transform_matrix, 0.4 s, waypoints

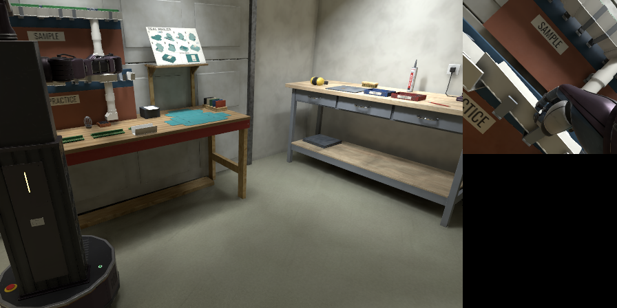R 708 -216 1089, 55 12 -82, 79 25 56, 0, tips 15 41 100, 19 49 104, 3 48 103, -8 36 47, -19 35 43. Base. Camera -1419 -335 1301, 86 -35 -36, -38 -93 1
matrix: -0.274 0.787 0.553 0.708 0.961 0.251 0.119 -0.216 -0.045 0.564 -0.825 1.089; gripper: 0.000; thumb: 0.015 0.041 0.100; index: 0.019 0.049 0.104; middle: 0.003 0.048 0.103; ring: -0.008 0.036 0.047; little: -0.019 0.035 0.043
base: 0.000 0.000 0.000

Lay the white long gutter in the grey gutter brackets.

matrix: -0.270 0.744 0.611 0.705 0.962 0.238 0.136 -0.215 -0.044 0.624 -0.780 1.072; thumb: 0.016 0.061 0.087; index: 0.018 0.039 0.100; middle: 0.004 0.036 0.096; little: -0.018 0.035 0.043
